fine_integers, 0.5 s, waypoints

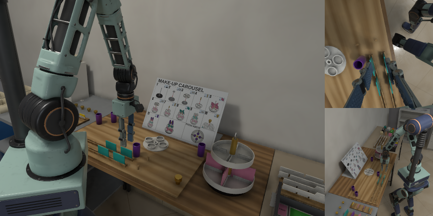R 248 247 137, 1 -1 -100, -69 -72 0, 36. Base. Camera 159 -562 639, 25 88 -40, 97 -26 5
24750,24710,13655,29113,-11666,174,3555,0,0,0

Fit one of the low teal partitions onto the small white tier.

21432,25630,11389,29025,-11982,41,3555,0,2,0
